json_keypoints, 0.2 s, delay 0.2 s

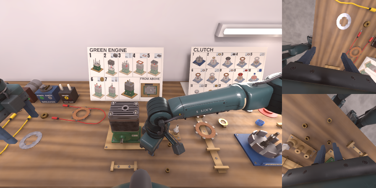R 342 -48 48, 0 0 -100, -80 61 0, 24. L 346 361 185, 0 0 -100, 100 -1 0, 84. Base. Head 0 40. Camera 114 0 506, 77 0 -64, 0 -100 0
{"right": {"points": [341.4, -48.1, 167.5, 359.4, -61.7, 47.6, 324.3, -34.9, 47.4]}, "left": {"points": [345.4, 361.2, 305.3, 397.5, 360.8, 185.3, 293.6, 361.7, 185.3]}, "base": [0.0, 0.0, 0.000], "head": [-0.002, 0.697]}

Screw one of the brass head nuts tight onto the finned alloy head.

{"right": {"points": [341.9, -48.0, 140.5, 360.0, -61.5, 20.6, 324.6, -35.0, 20.4]}, "base": [-0.2, 0.0, 0.000], "head": [-0.005, 0.696]}
